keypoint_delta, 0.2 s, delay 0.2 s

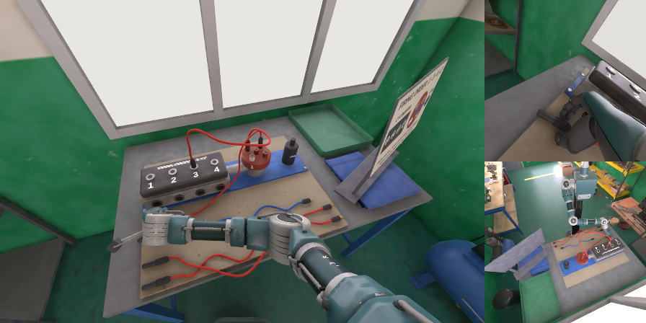R -304 653 266, -14 99 -6, -52 -2 85, 31, tips 15 24 124, 23 70 126, 6 70 125, -10 40 66, -21 39 59. Base. Camera 681, 0 74 67, 100 0 0

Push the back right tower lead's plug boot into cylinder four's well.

R499499499499501506506501496t500504500i500496500m500497501r500500499l500500500 B500500500
